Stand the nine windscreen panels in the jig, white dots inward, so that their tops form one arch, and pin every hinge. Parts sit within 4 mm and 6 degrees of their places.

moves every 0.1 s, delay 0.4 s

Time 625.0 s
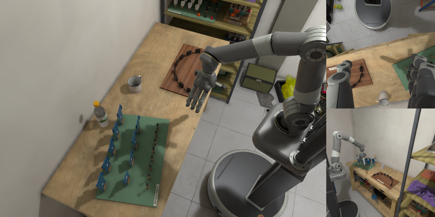C557 R550769445500600500436500423152t500408676i530590678m500590678r470590678e629651410

hold
B500500505
B500500516
B500500532
B500500546
R500500498 B500500557
B500500565
R500500499 B500500569
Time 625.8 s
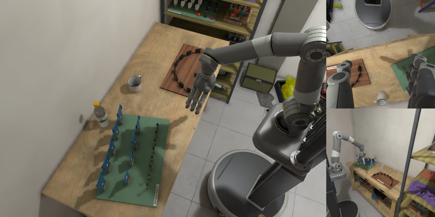C557 R548769439500600500440500420152t500408676i530590678m500590678r470590678e628651409

B500500568
B500500563
B500500555
B500500544
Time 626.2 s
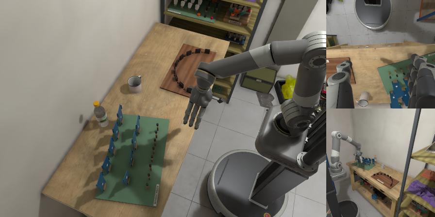C557 R541769415500600500457500410152t500408676i530590678m500590678r470590678e626651401

B500500530
R500500502 B500500514
B505500504
B516500503
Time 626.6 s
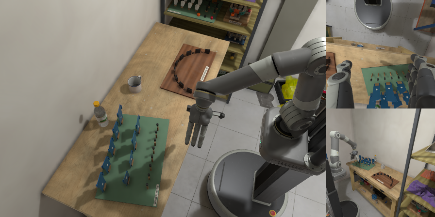C557 R540769394500600500473500404152t500408676i530590678m500590678r470590678e625651395

R498500501 B530500507
B542500510
B551501513
B556501515
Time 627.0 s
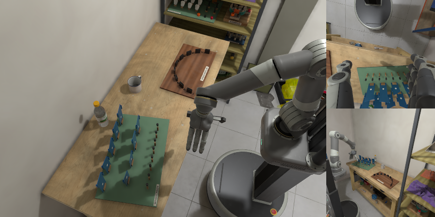C557 R538768391500600500476500403152t500408676i530590678m500590678r470590678e623651394

B558501514
B556501513
B551501513
B542500510
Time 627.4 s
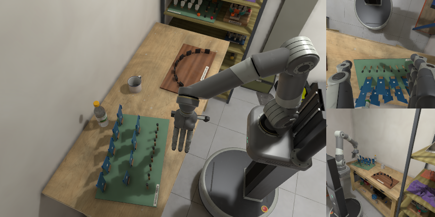C557 R516769391500600500480500402152t500408676i530590678m500590678r470590678e602651398

B530500507
B515500505
hold
hold
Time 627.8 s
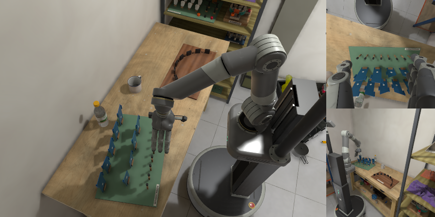C557 R494769391500600500483500401152t500408676i530590678m500590678r470590678e579651400

hold
hold
hold
hold
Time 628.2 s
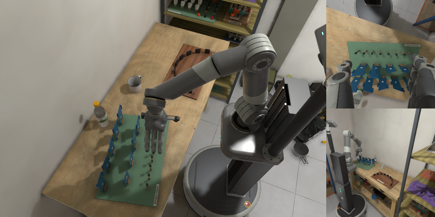C557 R491769390500600500484500401152t500408676i530590678m500590678r470590678e576651401

R498501499t500504500i500496500m500496500r500496500
R495503499500501500500t500512500i500488500m500488500r500488500
R493504498500503500500
R492503497499505500500t500510499i500489499m500489499r500489499
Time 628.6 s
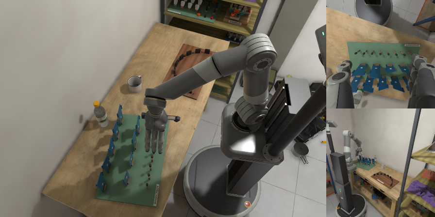C557 R491769390500600500484500401152t500408676i530590678m500590678r470590678e576651401

R491503497499508500500t500508499i500490499m500490499r500490499
R491504497499509500500t500507500i500489500m500489500r500489500
R491504496499509501500t500506500i500488500m500488500r500488500
R491503497500510501500t500507500i500487500m500487500r500487500
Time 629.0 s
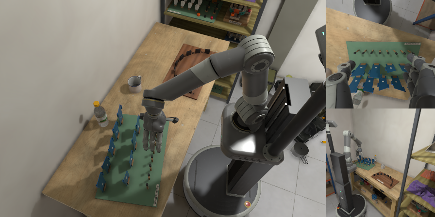C557 R488770389500600500480500402135t500419676i530578678m500578678r470578678e573651399

R492503497500510501500t500507500i500488500m500488500r500488500
R492503497499510500500t500508499i500488500m500488500r500488500
R492503498499510500500t500509499i500488500m500488500r500488500
R492503498499510501500t500510499i500488500m500488500r500488500
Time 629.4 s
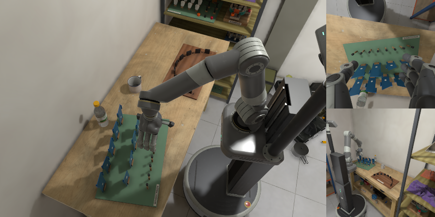C557 R484772388500600499466499406114t500427676i530564678m500564678r470564678e569653398

R492503497499510501500t500510500i500488500m500488500r500488500
R492502497499510501500t500511500i500488500m500488500r500488500
R492503497499510501500t500511500i500488500m500488500r500488500
R493503498499510501500t500511500i500488500m500488500r500488500
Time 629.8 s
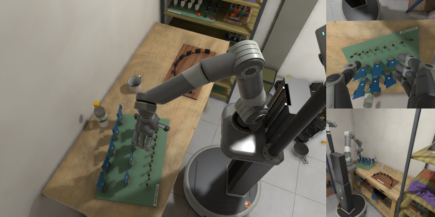C557 R480773386499600498451497413090t500436676i530549678m500549678r470549678e566654396

R493503498499510501500t500512500i500488500m500488500r500488500
R493502497499510501500t500512500i500488500m500488500r500488500
R492502497500510501500t500512500i500489500m500489500r500489500
R492502497500510500500t500512500i500495500m500495500r500495500
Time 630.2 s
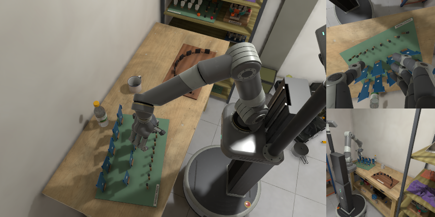C557 R477775385497600497438496422065t500448676i530536678m500536678r470536678e563655395

R493503498499510500500t500512500i500496500m500496500r500496500
R493503498499510501500t500512500
R493502498499510501500t500512500
R493502497500510501500t500503499i500497499m500497499r500497499
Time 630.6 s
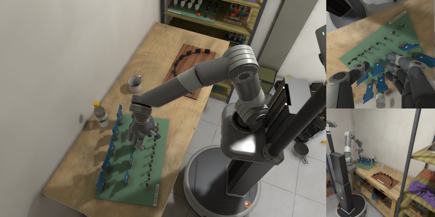C557 R473776384496600497426495432040t500460676i530523678m500523678r470523678e561657393

R493503497500510501500t500512496i500492498m500492498r500492498
R493503497499510501500t500502500i500499500m500499500r500499500
R493503498499510501500t500510497i500496499m500496499r500496499
R493503498500510501500t500499502i500504501m500504501r500504501
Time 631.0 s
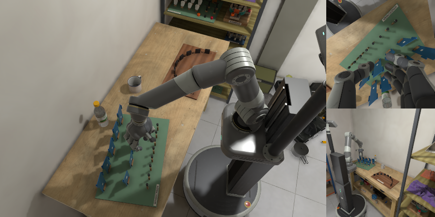C557 R470777383495600496417494445026t500473676i530522678m500522678r470522678e559658392

R493503497500510501500
R493504497500510501500t500497502
R493504498500510501500
R493504498499510501500
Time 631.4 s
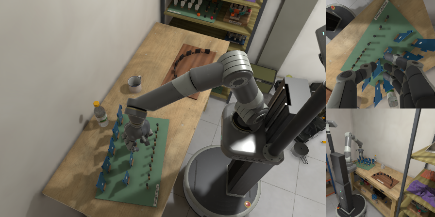C557 R467778382493600497409492459016t500479674i530518677m500518677r470518677e556659390

R493505497499510501500
R493505497500510501500
R493505497500510501500e496505489
R493506497500510501500
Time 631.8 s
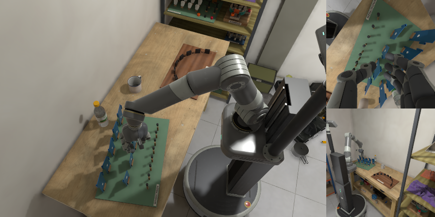C557 R463780380491600497404491474021t500476676i530521678m500521678r470521678e554661387

R492507497500510502500
R492509498500510502500
R493510498500510501500
R494511497500510501500
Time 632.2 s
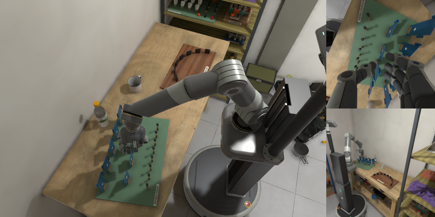C557 R460783379490599499401490489022t500476676i530521678m500521678r470521678e552663383

R494514497500509501500
R494516498500507501500
R496517499500505501500
R498516500500503500500
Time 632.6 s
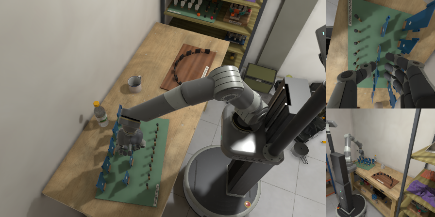C557 R457787378488599501401488505022t500476676i530521678m500521678r470521678e549666379

R500514500
R500511500
R500508500
R500504500
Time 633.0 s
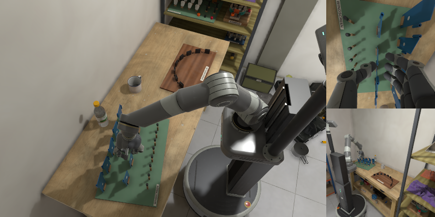C557 R455794377488599502402488513022t500476676i530521678m500521678r470521678e545670377

hold
hold
hold
R501514500t500505500i500496500m500496500r500496500
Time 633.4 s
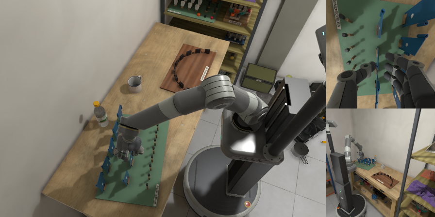C557 R455798377488599502402488514022t500476676i530521678m500521678r470521678e543672376

R501527499
R500529499i500495500m500495500r500495500
R500522500t500505500i500495500m500495500r500495500
R501513500t500505500i500495500m500495500r500495500
R500506500i500495500m500495500r500495500
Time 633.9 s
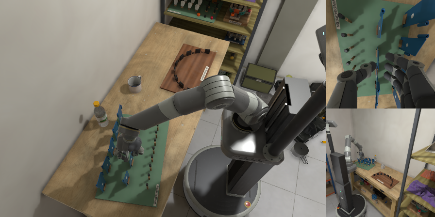C557 R455802377488599502402488513019t500478676i530520678m500520678r470520678e541674375

R499503501t500505500i500495500m500495500r500495500
Rt500505500i500495500m500495500r500495500
R500499500i500495500m500495500r500495500
R501497500t500502499i500499499m500499499r500499499
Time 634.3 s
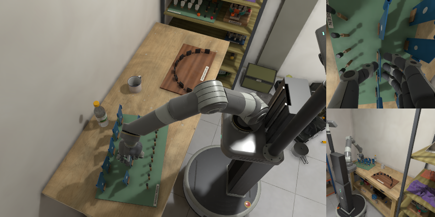C557 R455811377488599502402488513007t500483676i530514678m500514678r470514678e538677374

R500492500t500508496i500497498m500497498r500496498
R500485500t500514493i500494497m500495497r500493496
R500478500t500516492i500492497m500493497r500491496
R501476500500501500500m500493497r500491496
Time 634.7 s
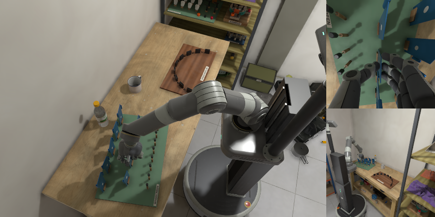C557 R455811377488599502402488513000t500486676i530510678m500509678r470510679e538677375

R501485500
R500495500500500500500i500492497
Rr500492497
hold
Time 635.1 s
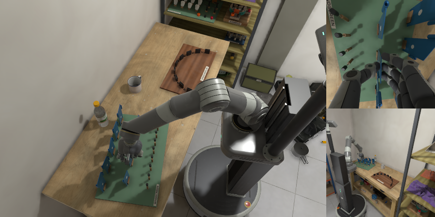C557 R455804377487599502402487514000t500488675i530510678m500509677r470510677e542673376

R500499500
R500491500
R500481500
R500466501
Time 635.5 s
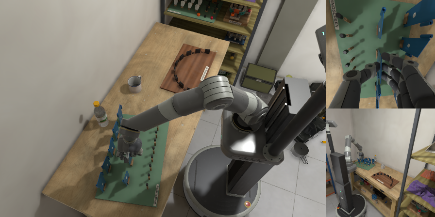C557 R455801377487599502402487514000t500488675i530510678m500508677r470510677e542673376

R500453501
R501447500
R502446501500499500500e521485507
R504446506500498500500
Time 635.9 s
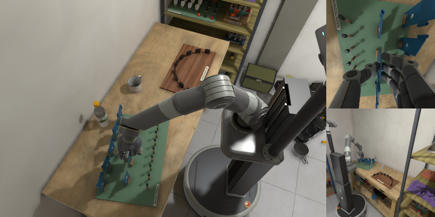C557 R455795377487599502402487514000t500488675i530510678m500508677r470509677e546669377

R508449513500496499500
R513457523499492499500
R519468533499489499500
R524483540499487500500i500491496m500494498
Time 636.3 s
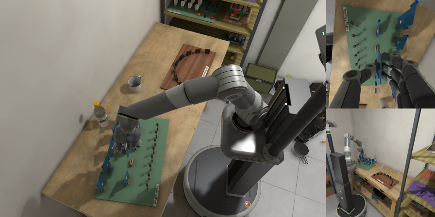C557 R455772377486599501402486513000t500488675i530510678m500508677r470509677e556662382

R528496544498486500500
R529506546498485499500
R527512545498485499500
R527515545499485499500
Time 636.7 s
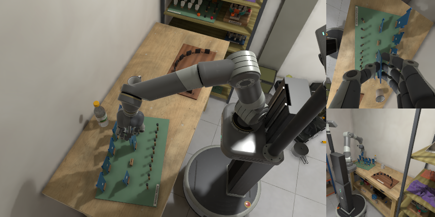C557 R462755389487599498401487500000t500488675i530510678m500508677r470509677e567654393

R527515545499485499500
R528515544499485499500
R528516544499485499500
R527516545499485499500
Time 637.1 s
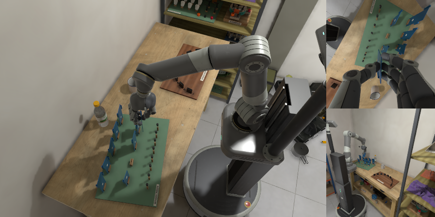C557 R475758409488599492404486478000t500488675i530509677m500508677r470510677e574651402

R527516545498485499500
R527516545498485498500
R527516544499485498500e486504507
R527516544500485499500
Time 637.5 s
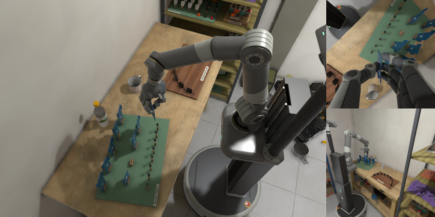C557 R487765429491599487411486456000t500488675i530509677m500508677r470510677e575650408

R527516544499485499500
R527516544499486499500
R527517544500487498500
R528517543500488498500
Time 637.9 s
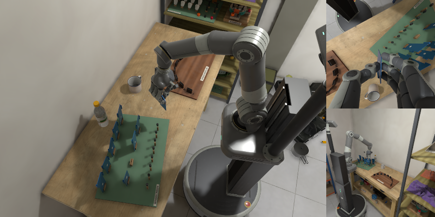C557 R500772449496598483424486437000t500488675i530509677m500508677r470510677e570652412

R528517543500489499500
R529517543500492499500
R529518542500494499500e484512522
R529518540e486513523
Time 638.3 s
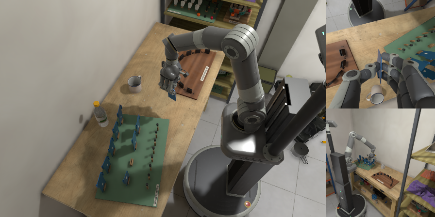C557 R512780468502598481438486423000t500488675i530509677m500508677r470510677e562656420

R528519537e490512524
R525518532e492512523
R519516525
R512513515
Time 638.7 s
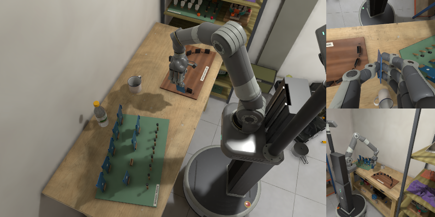C557 R525788487505598480447486416000t500488675i530509677m500508677r470510677e555661431

R506510507
R502507503
R500505501
R500503500
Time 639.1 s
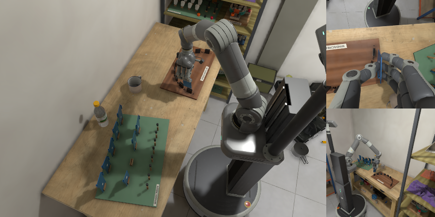C557 R535796500505598480447486416000t500488675i530509677m500508677r470510677e552666440

hold
R500500500
R500500500
hold
